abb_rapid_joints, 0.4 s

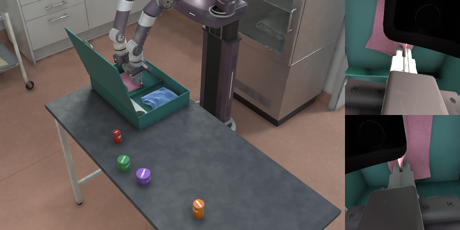R joints -13 70 21 61 13 35 -87, 487 -58 47, -13 10 -99, 99 0 -13, 4. L joints -15 70 20 62 14 33 -87, 487 42 47, -11 -11 -99, -99 0 11, 4. Torso joints 869. Base. Camera 1411 1486 1317, -47 -58 -66, -78 62 0
T_ROB_R: MoveAbsJ [-13.5,69.6,21.1,61.1,13.0,34.5,-87.4], vmax, fine, tool0;
T_ROB_R: g_MoveTo 3.9;
T_ROB_L: MoveAbsJ [-15.2,69.9,20.1,62.1,14.2,33.1,-86.6], vmax, fine, tool0;
T_ROB_L: g_MoveTo 3.6;
Set_torso [868.7];
Set_base [0.0,0.0,0.0];

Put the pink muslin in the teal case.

T_ROB_R: MoveAbsJ [-13.6,71.2,22.3,60.0,13.7,28.4,-88.5], vmax, fine, tool0;
T_ROB_R: g_MoveTo 0.0;
T_ROB_L: MoveAbsJ [-15.5,71.9,20.8,60.6,13.7,27.9,-86.5], vmax, fine, tool0;
T_ROB_L: g_MoveTo 0.0;
Set_base [0.0,-0.2,0.0];
